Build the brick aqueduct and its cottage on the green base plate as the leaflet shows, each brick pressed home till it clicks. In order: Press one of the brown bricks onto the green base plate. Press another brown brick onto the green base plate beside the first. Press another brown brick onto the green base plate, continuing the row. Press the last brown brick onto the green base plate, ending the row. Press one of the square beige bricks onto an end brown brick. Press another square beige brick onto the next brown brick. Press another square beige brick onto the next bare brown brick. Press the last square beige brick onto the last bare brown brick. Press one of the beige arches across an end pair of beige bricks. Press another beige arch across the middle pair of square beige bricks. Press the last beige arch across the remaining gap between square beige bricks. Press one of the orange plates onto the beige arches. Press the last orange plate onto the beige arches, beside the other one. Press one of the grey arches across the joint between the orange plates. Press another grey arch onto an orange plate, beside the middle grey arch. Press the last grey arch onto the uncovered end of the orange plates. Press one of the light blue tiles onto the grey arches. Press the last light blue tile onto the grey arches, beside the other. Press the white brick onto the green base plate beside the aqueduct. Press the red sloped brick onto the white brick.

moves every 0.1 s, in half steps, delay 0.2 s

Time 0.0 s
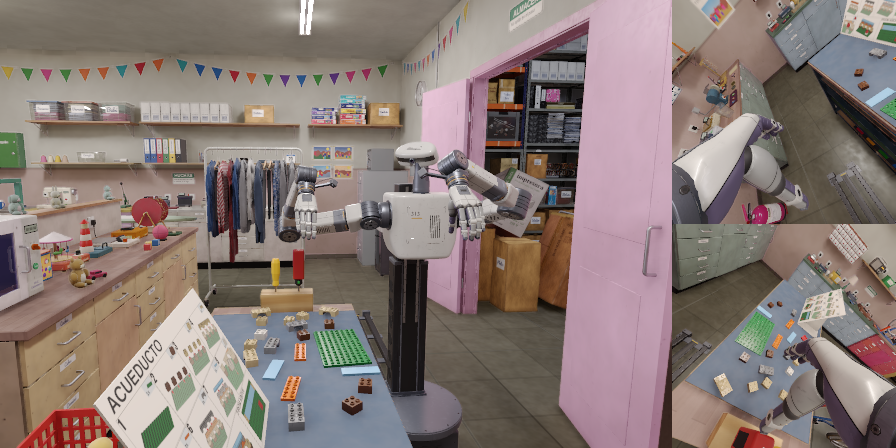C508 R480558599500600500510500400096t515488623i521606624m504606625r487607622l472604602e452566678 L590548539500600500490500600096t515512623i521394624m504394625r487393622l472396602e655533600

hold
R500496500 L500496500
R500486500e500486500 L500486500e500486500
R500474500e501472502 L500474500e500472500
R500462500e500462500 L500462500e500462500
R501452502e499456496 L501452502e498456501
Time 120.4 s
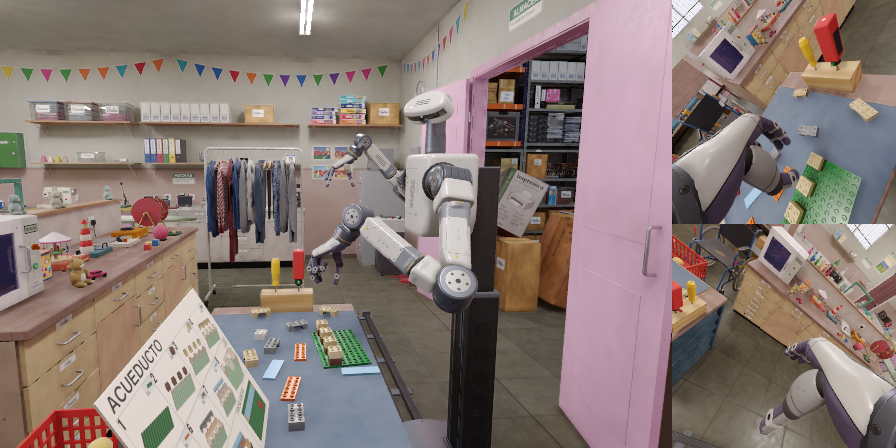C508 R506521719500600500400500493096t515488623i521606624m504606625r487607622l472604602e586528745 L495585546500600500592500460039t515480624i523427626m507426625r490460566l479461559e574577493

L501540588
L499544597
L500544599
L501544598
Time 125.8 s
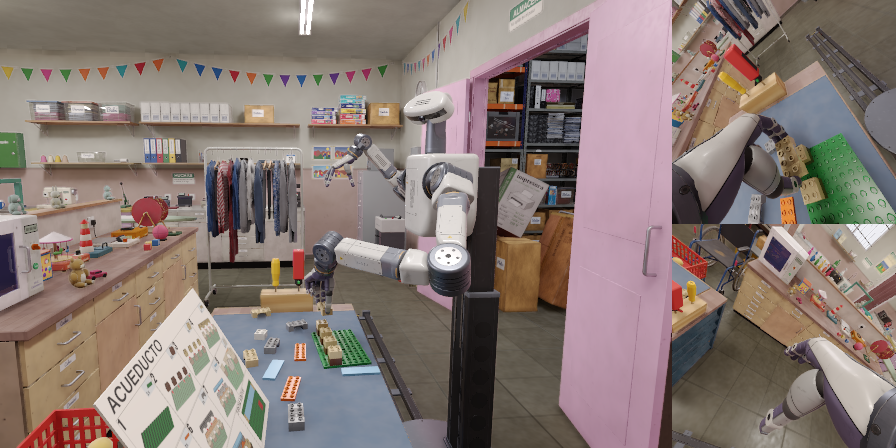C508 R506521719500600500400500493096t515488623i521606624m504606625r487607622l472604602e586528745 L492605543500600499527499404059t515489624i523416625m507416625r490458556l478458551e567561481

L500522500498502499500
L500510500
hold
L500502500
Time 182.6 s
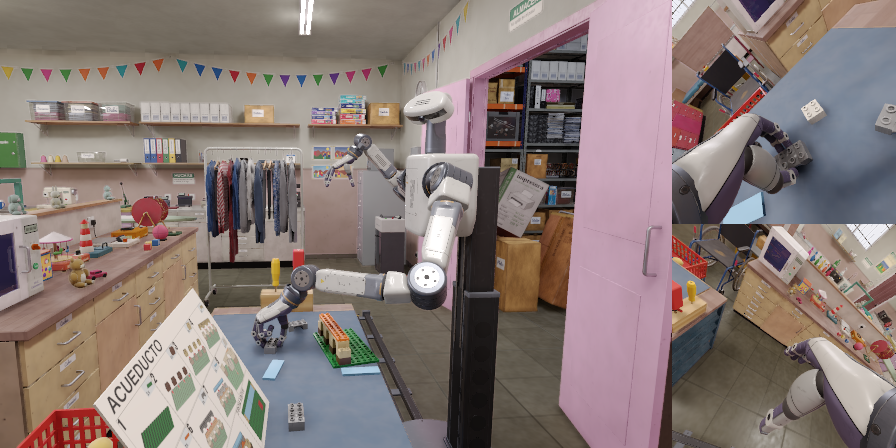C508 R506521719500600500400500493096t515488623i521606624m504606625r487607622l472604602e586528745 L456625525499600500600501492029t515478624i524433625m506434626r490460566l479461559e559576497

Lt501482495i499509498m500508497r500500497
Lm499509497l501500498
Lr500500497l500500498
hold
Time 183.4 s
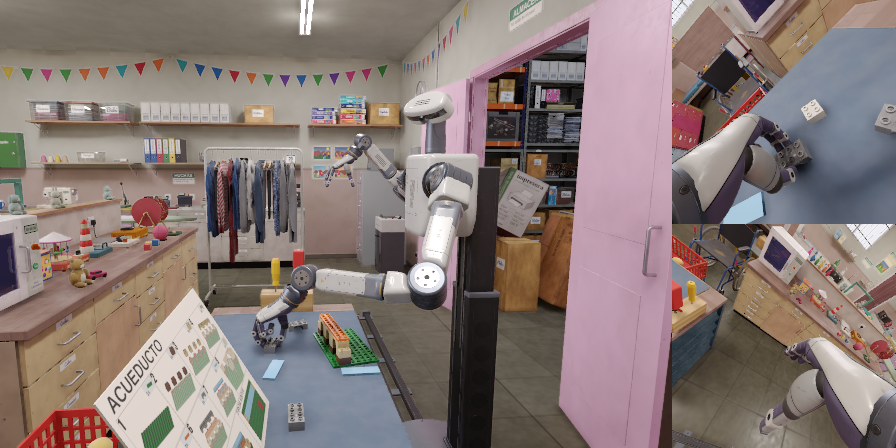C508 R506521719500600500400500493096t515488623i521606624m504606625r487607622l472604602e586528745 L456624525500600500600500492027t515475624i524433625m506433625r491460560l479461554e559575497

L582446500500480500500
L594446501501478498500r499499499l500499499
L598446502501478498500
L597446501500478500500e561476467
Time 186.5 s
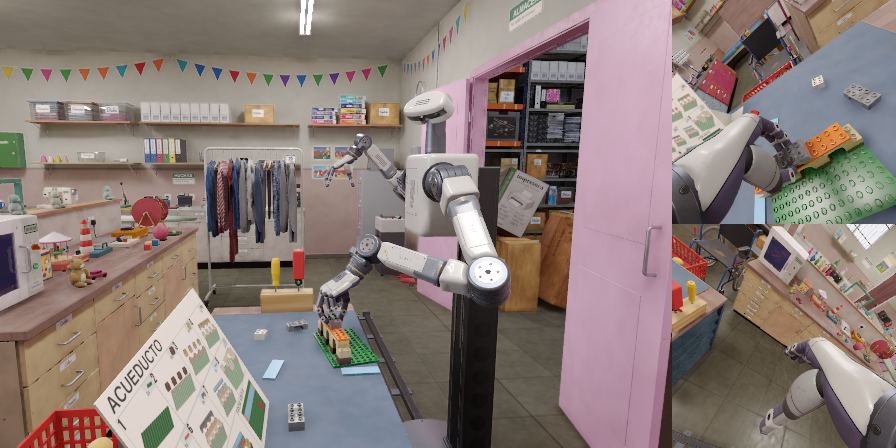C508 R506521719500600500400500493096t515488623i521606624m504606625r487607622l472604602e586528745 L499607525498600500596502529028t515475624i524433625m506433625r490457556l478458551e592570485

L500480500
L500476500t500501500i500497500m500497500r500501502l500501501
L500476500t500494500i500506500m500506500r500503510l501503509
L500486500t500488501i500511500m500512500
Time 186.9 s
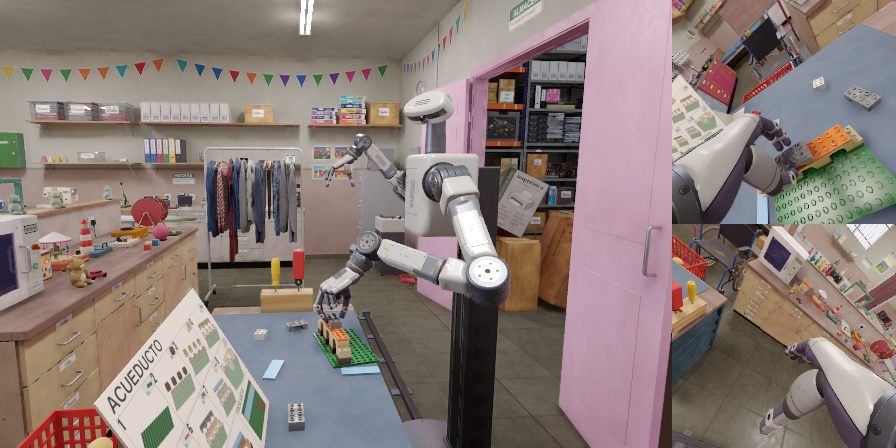C508 R506521719500600500400500493096t515488623i521606624m504606625r487607622l472604602e586528745 L499604525498600500596502529036t515479624i524429625m506429625r490457556l478458551e592569485

Li500512500m500512500
L500502500t500494500i500505500m500505500
L502502501499500497500t500496500i500503500m500502500r500500501
L501502503t500496498i500502499m500503499
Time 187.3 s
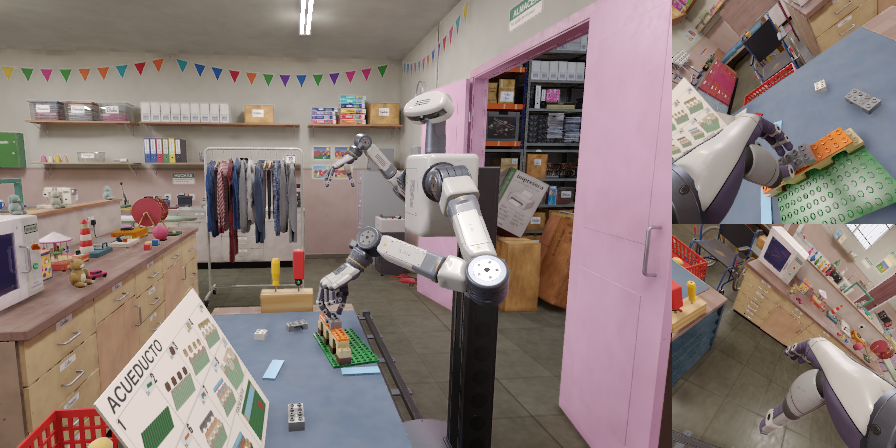C508 R506521719500600500400500493096t515488623i521606624m504606625r487607622l472604602e586528745 L499602525498600500596502529015t515469625i524439625m506439625r490460565l479461559e591569484

L499502502t500498500i500501500m500501500
L500506500t500496499i499502500m500503499r500500499l500500499
L500510500t500503500i500499500m500499500r500499500l501500500
L502514501t500501500r500499500l501500500
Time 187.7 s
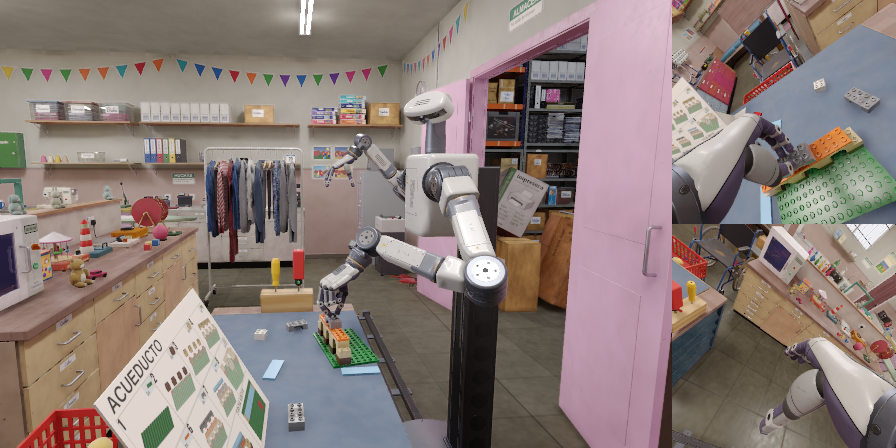C508 R506521719500600500400500493096t515488623i521606624m504606625r487607622l472604602e586528745 L499602526499600499596501529009t515465624i524441625m506441625r490460566l479461560e590569484

L502516501r500500501l500500501
L503520499t500500501i500500501
L503522499m501498502
L503520499t500496499i500501500m500499501r500500499l500500499
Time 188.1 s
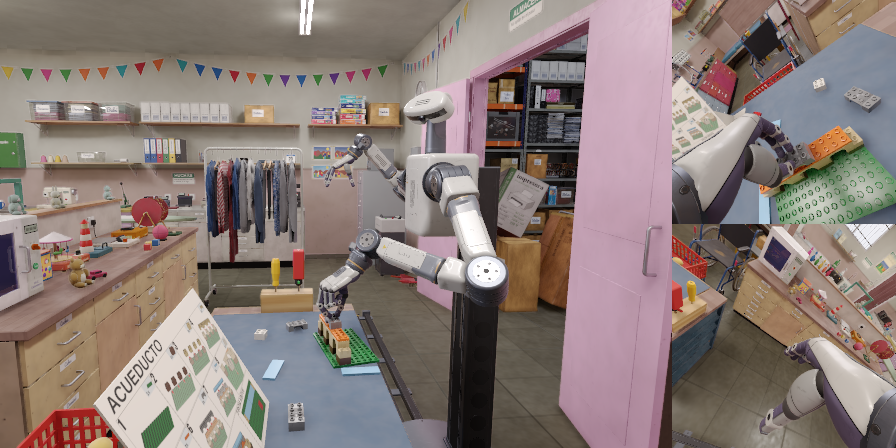C508 R506521719500600500400500493096t515488623i521606624m504606625r487607622l472604602e586528745 L499604526498600499596502529011t515466624i524440625m506441624r490460566l479461560e591569485

Lt501491497i500502499m500501500r500500497l500500497
Lt501490497i499503499l501500497
Lt501494498i500501499r500500497
Lt501494498i500502499r500500497l501499497
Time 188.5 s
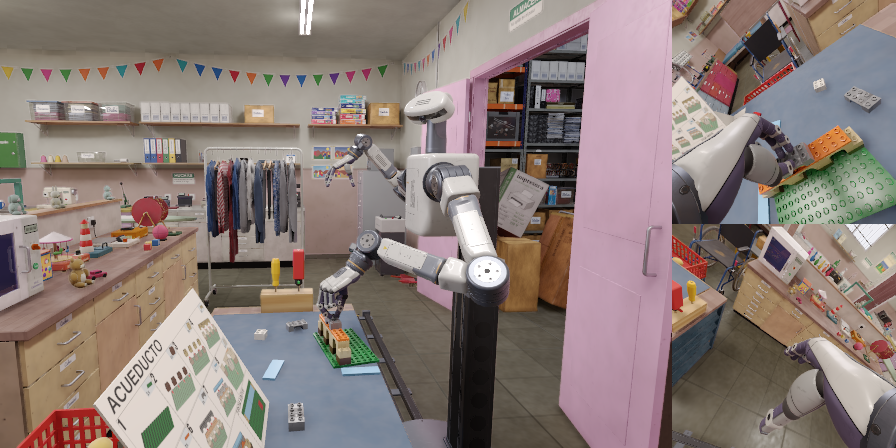C508 R506521720500600500400500493096t515488623i521606624m504606625r487607622l472604602e586528745 L499604526498600499596503529008t515464624i523441625m506443623r490460565l479461558e591570485

Lr500500497
Lt500492498r500500497
Lt500491497i499503499m500501500r500500497l500500498
Lt500490497i499504499l500500498
L503526499r500499497l500500498
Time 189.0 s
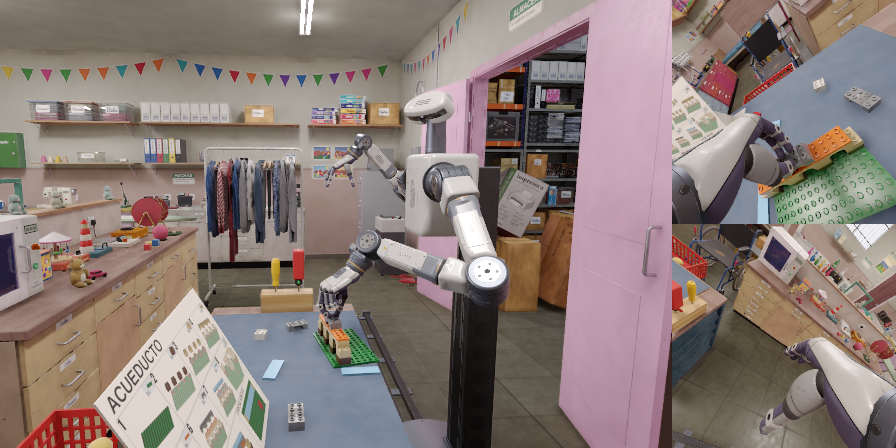C508 R506521720500600500400500493096t515488623i521606624m504606625r487607622l472604602e586528745 L499604526498600499596502529007t516464624i524441624m506444623r490460561l479460555e591570485

L504534498l500499498
L504534498
L504534498
Lt501491497i500503500r499499499l500499499
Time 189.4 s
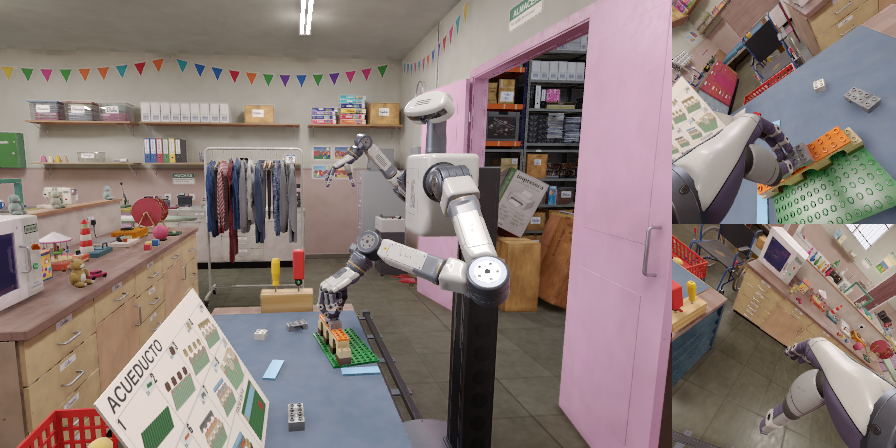C508 R507521720500600500400500493096t515488623i521606624m504606625r487607622l472604602e586528745 L499605526497600499596503529006t516464624i523442623m506446622r490459557l479460552e592570485

hold
Lm500498501r500499499
Lr500498499
hold
Lm500499501
L504532498t500490497
L500504500500504493500t500493498i500501501m500498502r500501502l500501501e490492493
L497470505500508493500t500500499i500497501m500493502r500503503l501501504
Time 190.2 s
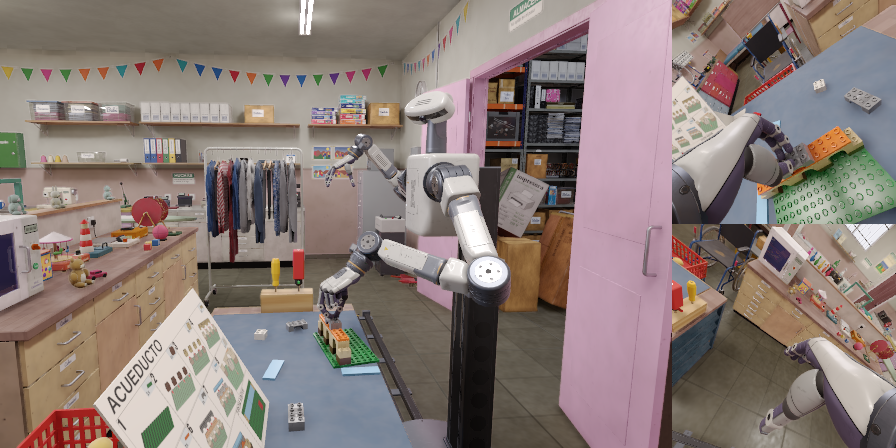C508 R507521720500600500400500493096t515488623i521606624m504606625r487607622l472604602e586528745 L499605526496600500596504529006t516464624i523442623m506446622r490457556l478458551e592570485

L484460516499518497500t499517501i501485501m501481502r500501506l501502507
L475470529498530499500t499521502i501484501m501481502r500502508l500501504
L471492538498536499500
L469502542500538500500r500501504l500500502
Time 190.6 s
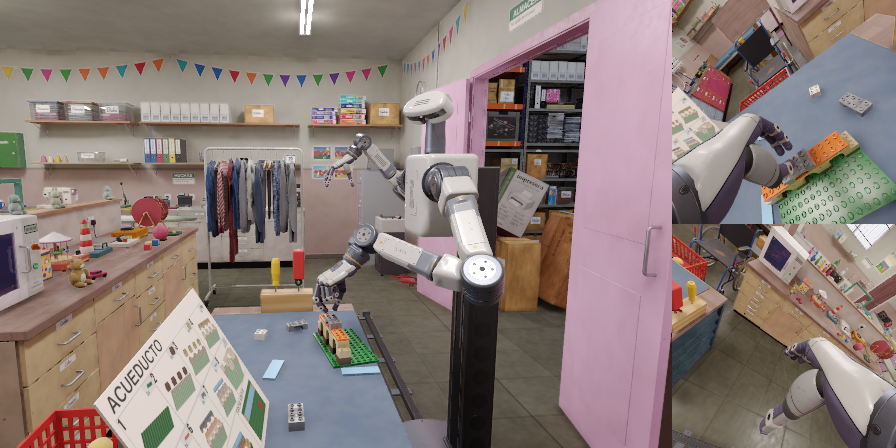C508 R506521719500600500400500493096t515488623i521606624m504606625r487607622l472604602e586528745 L497599528499600500598501519023t515470624i524433625m506433625r490459560l479460556e588568483

L467506541500540500500
L467506541500538500500
L467504541500538500500l500500501
L469504542503538499500
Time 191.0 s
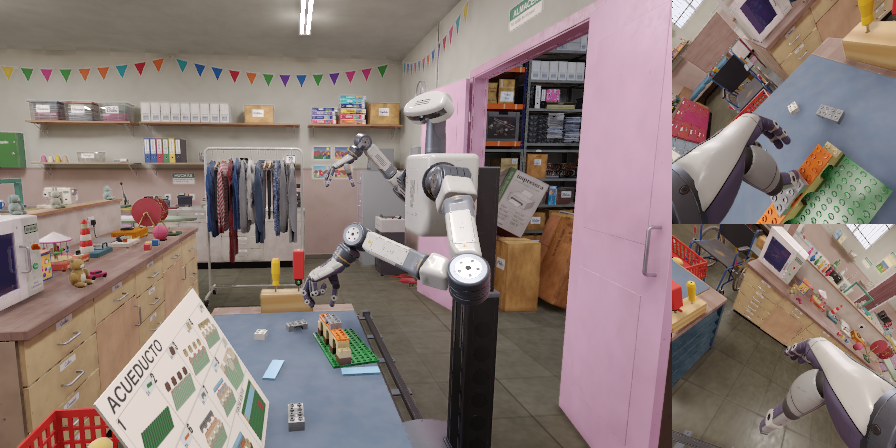C508 R506521719500600500400500493096t515488623i521606624m504606625r487607622l472604602e586528745 L490599537500600499600500491042t515481625i524425625m507424626r490460566l478460558e580568484

L469506542503540499500
L467506541500540500500l501501501
L467506541500538500500
L467508541500538500500
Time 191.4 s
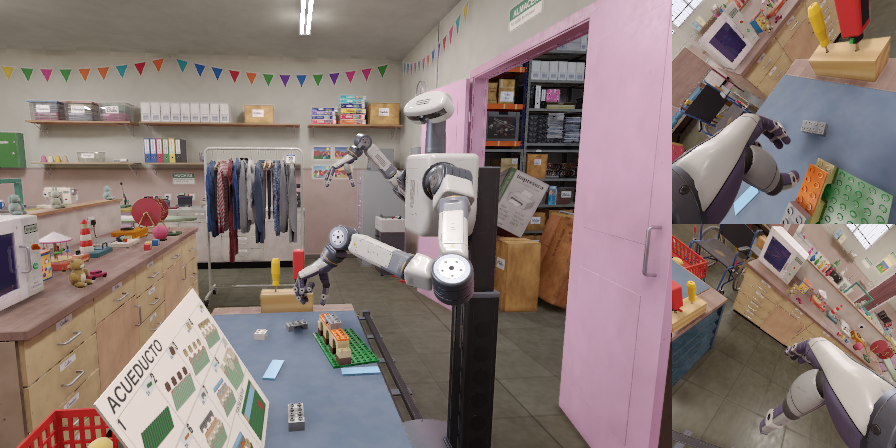C508 R506521719500600500400500493096t515488623i521606624m504606625r487607622l472604602e586528745 L484601546500600500593500463042t515482625i524425625m507424626r490460566l478460559e571568486

L467512541502538501500
L468514539502538501500
L472520537500538500500
L474524535500538500500
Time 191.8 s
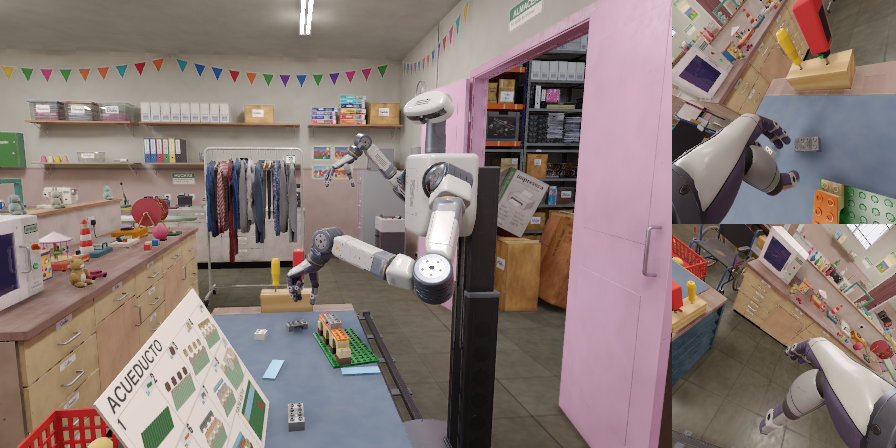C508 R506521719500600500400500493096t515488623i521606624m504606625r487607622l472604602e586528745 L477603554500600500579500438042t515482625i524425625m507424626r490460566l479461560e560569490

L477532530500538500500
L480538525500538500500
L486540517500534500500
L492538509502530501500
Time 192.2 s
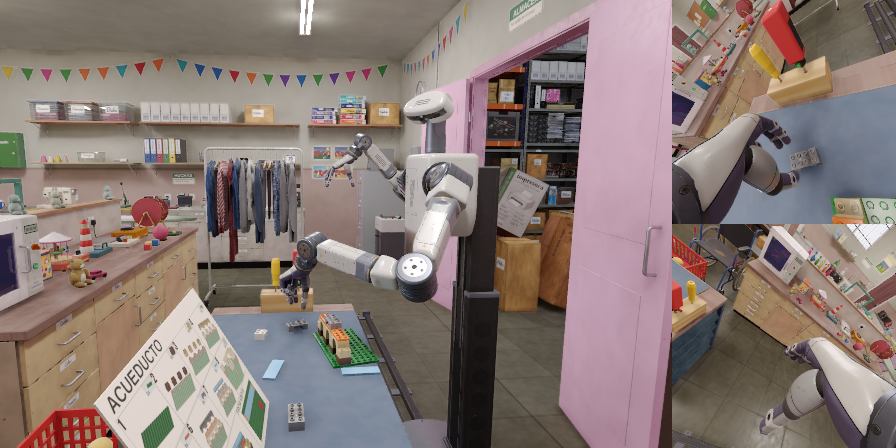C508 R506521719500600500400500493096t515488623i521606624m504606625r487607622l472604602e586528745 L471608561500600499558499419042t515482625i524425625m507424626r490460566l479461560e551570495

L498534503502520501500
L500530500500508500500
L500520500
hold
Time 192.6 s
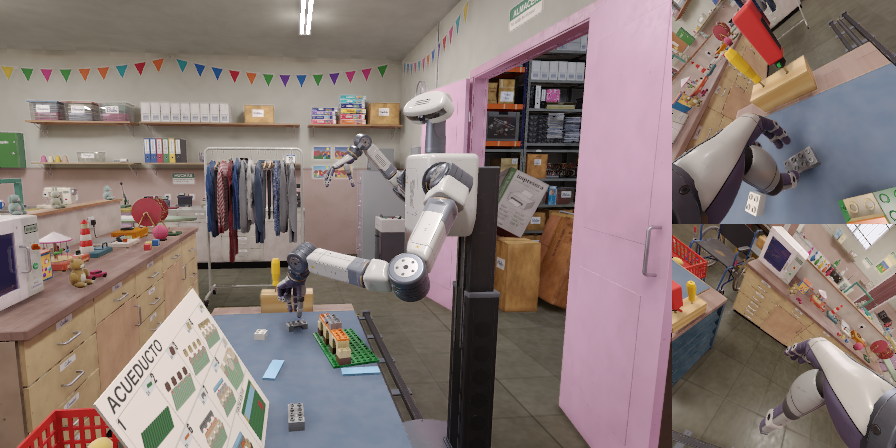C508 R506521719500600500400500493096t515488623i521606624m504606625r487607622l472604602e586528745 L470616563500600500542500409042t515482625i524425625m507424626r490460566l479461560e547571499

L500500500499500502500
hold
L501502498500500500500
L498514499
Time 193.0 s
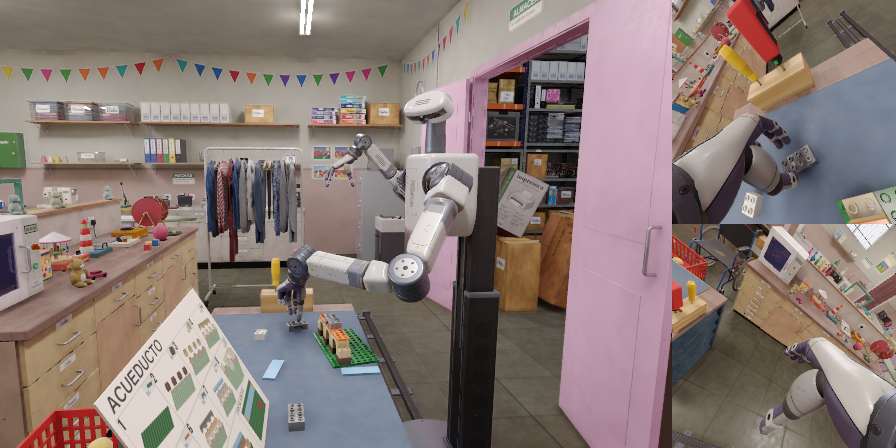C508 R506521719500600500400500493096t515488623i521606624m504606625r487607622l472604602e586528745 L469618563499600499542500409042t515482625i524425625m507424626r490460566l479461560e547571500

L497528498t500498500i500501500m500502500
L498536499t501495499i499502499m499503499l500500499
L500532500t500498500i500501500m500502500l500499500
L499520502m500501500l500500501
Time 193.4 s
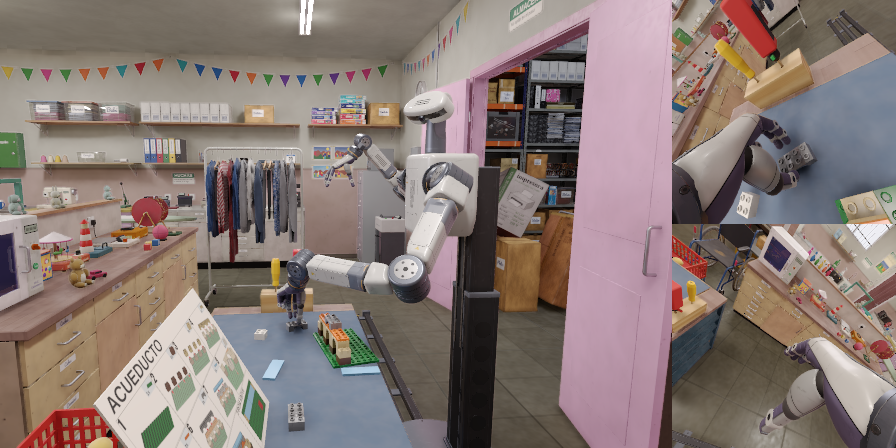C508 R506521719500600500400500493096t515488623i521606624m504606625r487607622l472604602e586528745 L469622563500600500542500409041t515481625i524426625m507425625r490460566l479461560e548572500

L499508502l500500501
hold
Lt500496500i500504500m500504500
Lt500495500i500505500m500505500
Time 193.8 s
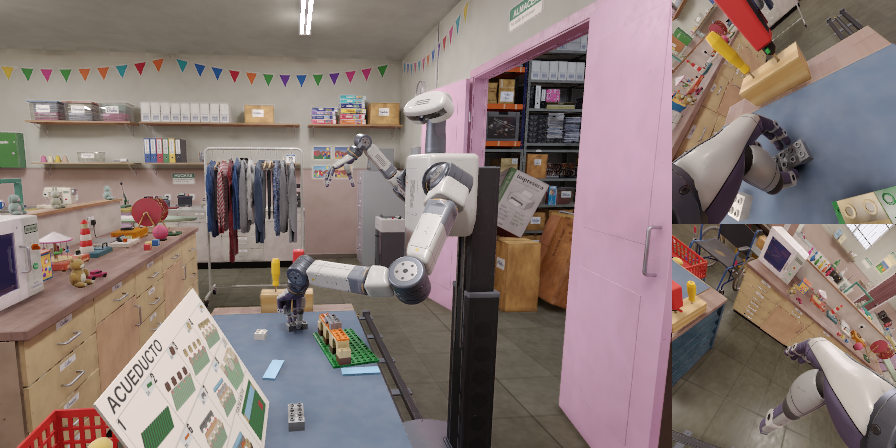C508 R506521719500600500400500493096t515488623i521606624m504606625r487607622l472604602e586528745 L469625563500600500542500409038t515479624i524426625m507427625r490460566l479461560e548573502

Lt500495500i500505500m500505500
Lt500495500i500505500m500505500
Lt500500499i500505500m500501500
Lt500494499i499502500m500503499l500500499
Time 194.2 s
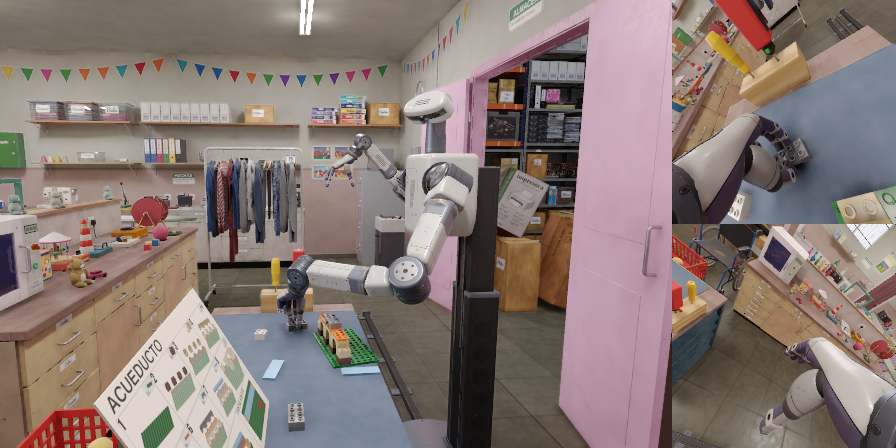C508 R506521719500600500400500493096t515488623i521606624m504606625r487607622l472604602e586528745 L469625563500600500542500409030t515476625i524431625m507431626r490460566l479461560e548574502

Lt501486497i499505499m499505498r500500498l500500497
Lt502479495i499507498m499508497r500500497l501500497
Lr500500497
Lt502480494i499510497m500510496r500500497l501499497
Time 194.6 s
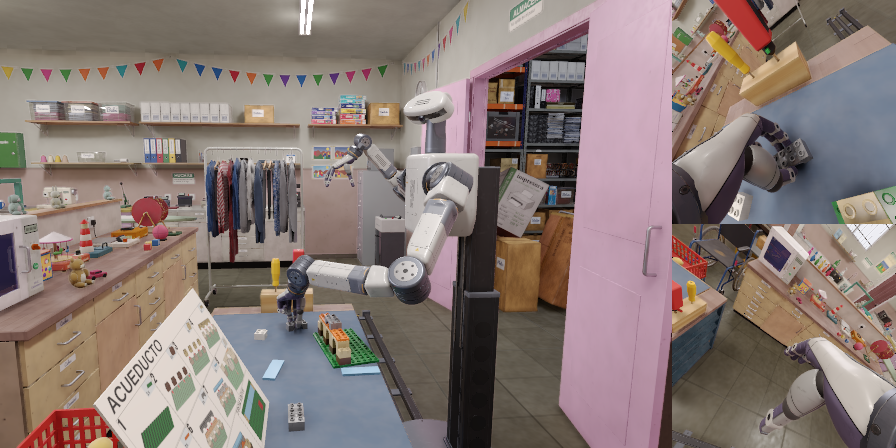C508 R506521719500600500400500493096t515488623i521606624m504606625r487607622l472604602e586528745 L469625563500600500542500409027t515474624i524432626m506432625r490460565l479461558e548574502

Lr500500497
Lr500500497l500500498
Lr500500497l500500498
L500498500
L500484500500498500500r500499497l500499498
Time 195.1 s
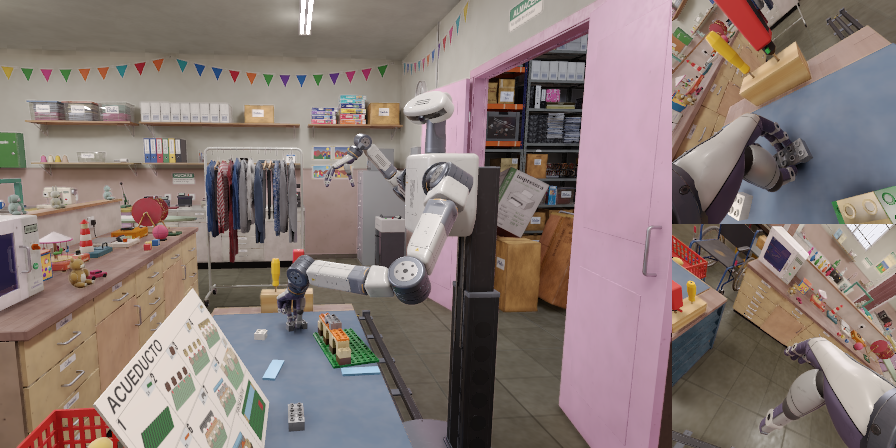C508 R506521719500600500400500493096t515488623i521606624m504606625r487607622l472604602e586528745 L469625563500600500542500409026t515474624i524433625m506432625r490460561l479460555e548574502

L501468498500492500500
L503460495500482500500
L510462492501470498500r500499499l500499499
L516464487500464500500
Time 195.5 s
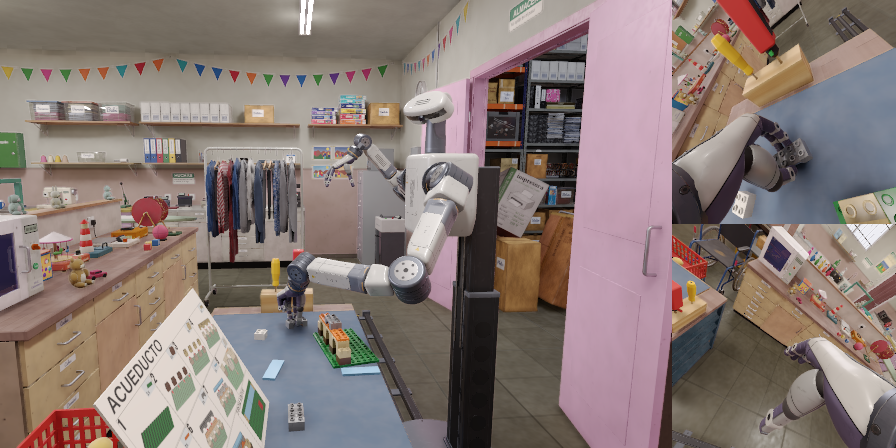C508 R506521719500600500400500493096t515488623i521606624m504606625r487607622l472604602e586528745 L469622563500600500544500410026t515474624i524433625m506432625r490460558l479459552e548573500

L520466485500462500500
L521470480500462500500r499499499
L524474480500462500500
L526476479500462500500
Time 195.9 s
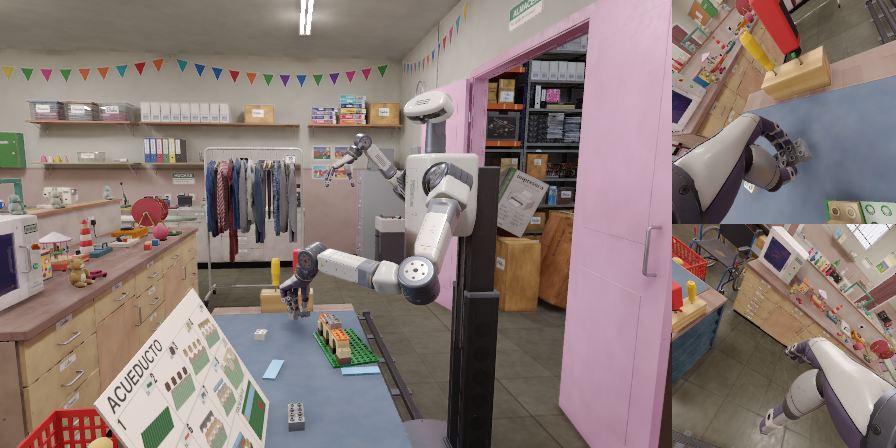C508 R506521719500600500400500493096t515488623i521606624m504606625r487607622l472604602e586528745 L472614561500600500565500424026t515474624i524433625m506432625r490459557l478458552e554572496

L527476478500462500500
L526478476500462500500
L526478476500462500500
L527478478501460498500
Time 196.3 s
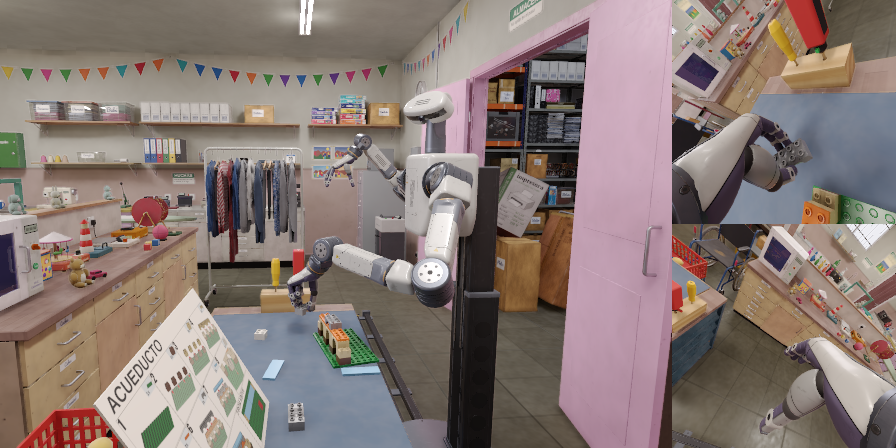C508 R506521719500600500400500493096t515488623i521606624m504606625r487607622l472604602e586528745 L478608556500600500583500445026t515474624i524433625m506432625r490458556l478458551e562572492

L526478479501462498500
L526480479500462500500
L527480478500462500500
L529482476500462500500
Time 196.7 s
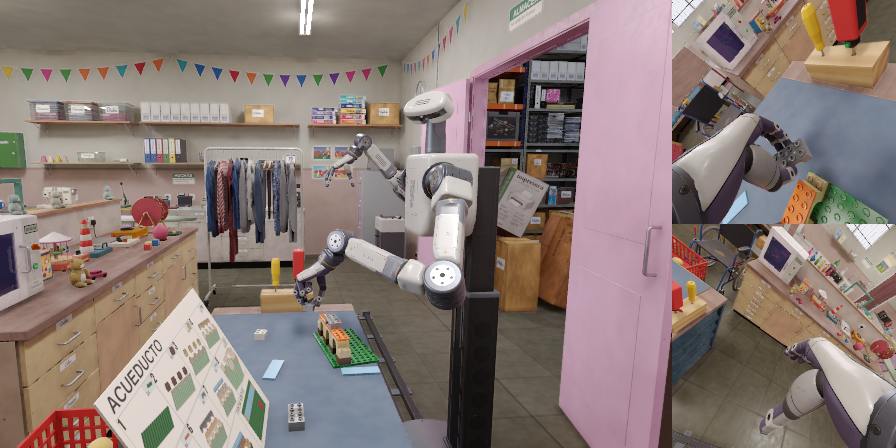C508 R506521719500600500400500493096t515488623i521606624m504606625r487607622l472604602e586528745 L483604551500600501596500471026t515474624i524433625m506432625r490458556l478458551e568574491

L530482474500460500500
L529490476498462499500
L529496476498464499500
L524506480500466500500
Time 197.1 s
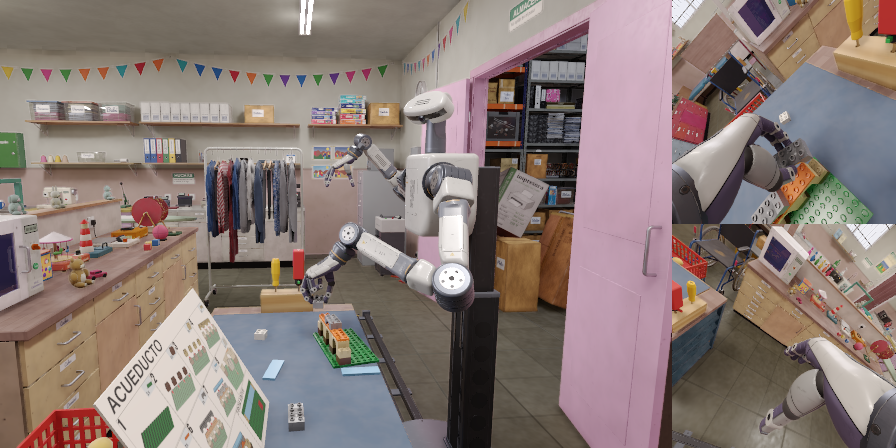C508 R506521719500600500400500493096t515488623i521606624m504606625r487607622l472604602e586528745 L489600546499600501600501499026t515474624i524433625m506432625r490458556l478458551e574575492

L516516487500470500500
L508526496498482499500
L503528499498492499500
L500522500
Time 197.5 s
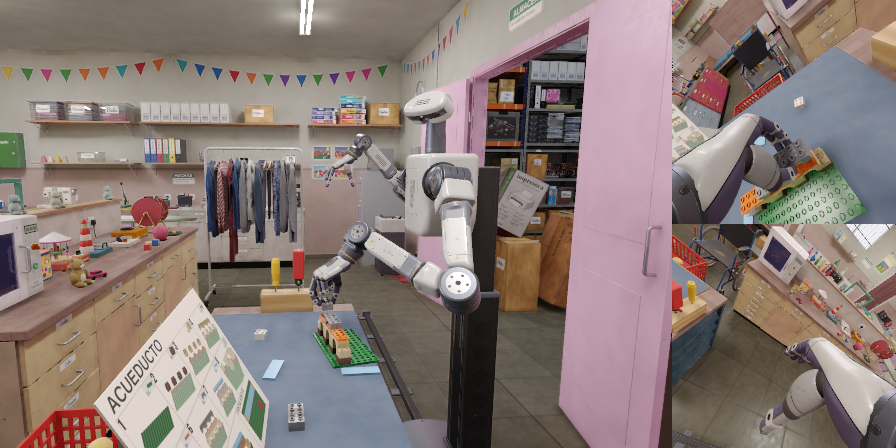C508 R506521719500600500400500493096t515488623i521606624m504606625r487607622l472604602e586528745 L494601542499600501597501524026t515474624i524433625m506432625r490458556l478458551e578578494

L500512500
hold
L500502500
hold
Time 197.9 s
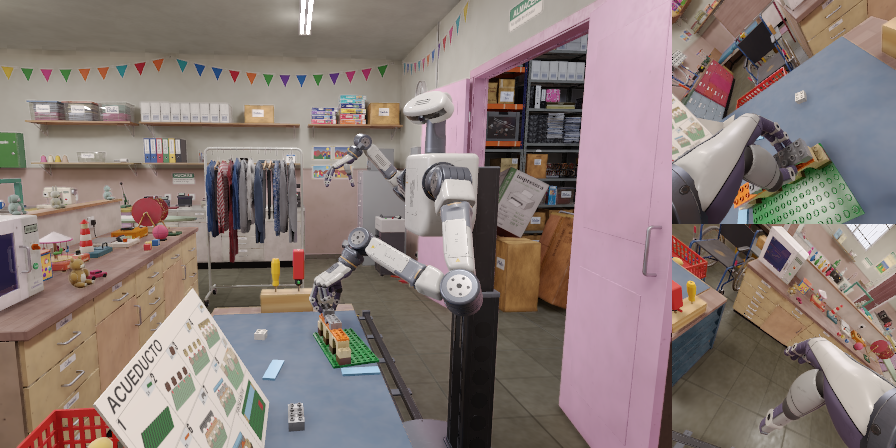C508 R506521719500600500400500493096t515488623i521606624m504606625r487607622l472604602e586528745 L495605542499600500596501528026t515474624i524433625m506432625r490458556l478458551e580580496

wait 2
L499500497500498500500
L502502494
L502504494502498501500
L501504496
L499506497
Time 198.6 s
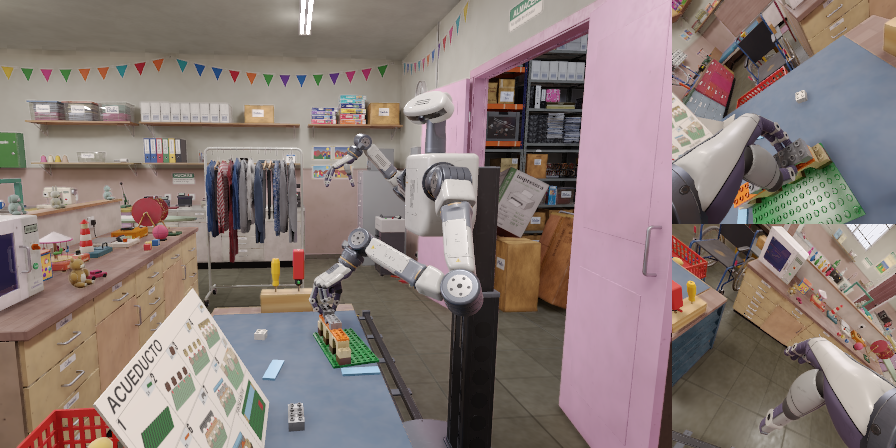C508 R506521719500600500400500493096t515488623i521606624m504606625r487607622l472604602e586528745 L495605541499600500596501529026t515474624i524433625m506432625r490458556l478458551e580580496

L500506500
L500508500
L500508500
L500506500
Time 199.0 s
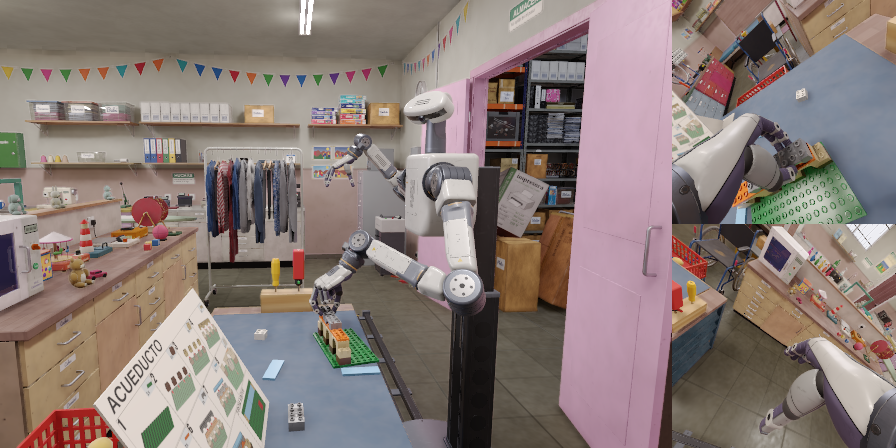C508 R506521719500600500400500493096t515488623i521606624m504606625r487607622l472604602e586528745 L495607540499600501596501529026t515474624i524433625m506432625r490458556l478458551e581580495

L500506500
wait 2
L500502500t501490498i499505499m500505499
L500500500t500499500i500500501m500500501
Lt500502500i500498500m500498500
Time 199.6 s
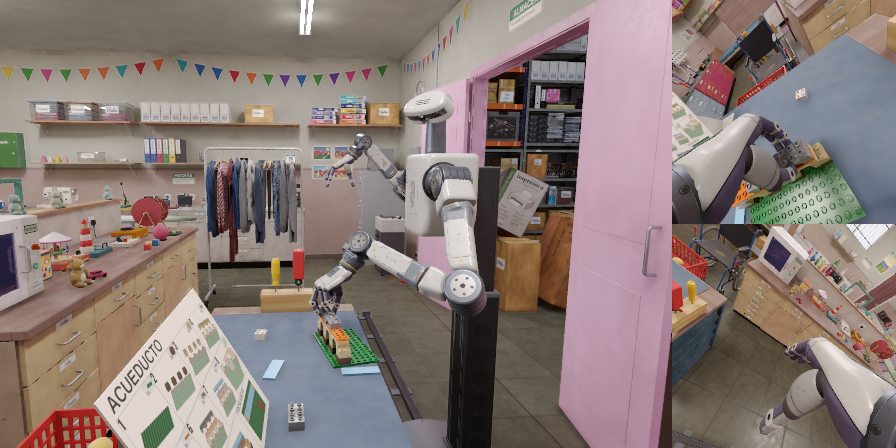C508 R506521719500600500400500493096t515488623i521606624m504606625r487607622l472604602e586528745 L495607540498600501596501529026t515474624i524433625m506433625r490458556l478458551e582580495

L500500500t500504500i500496500m500496500
L500492500i500496499m500496499
L500480500t500503500
L500472500i500498500r500501504l500501502
